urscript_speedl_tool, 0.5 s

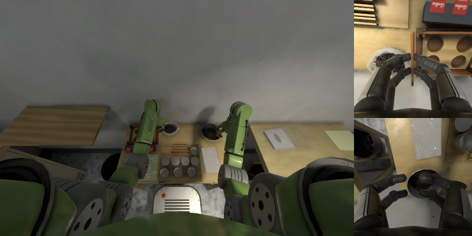R 305 696 352, 0 100 -1, -100 0 8, 22, tips 18 -19 131, 18 19 131, -18 19 131, -18 -19 131. L -136 751 425, 0 100 0, -100 0 -4, 0, tips 19 6 144, 18 -9 145, -18 -8 146, -18 7 145. Base. Head 0 55. Camera 855, 0 82 57, 100 0 0

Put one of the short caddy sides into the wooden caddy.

speedl(in_tool([0.000, 0.000, 0.000, 0.00, 0.00, 0.00]), a=5) # right
rq_move(209) # right
set_thumb([0.000, 0.000, 0.000]) # right
set_index([0.000, 0.000, 0.000]) # right
set_middle([0.000, 0.000, 0.000]) # right
set_ring([0.000, 0.000, 0.000]) # right
speedl(in_tool([-0.009, 0.031, 0.021, -0.47, 0.11, -0.05]), a=5) # left
rq_move(255) # left
set_thumb([0.000, 0.000, 0.000]) # left
set_index([0.000, 0.000, 0.000]) # left
set_middle([0.000, 0.000, 0.000]) # left
set_ring([0.000, 0.000, 0.000]) # left
set_base([0.000, 0.000, 0.000])
set_head([0.00, 0.00])
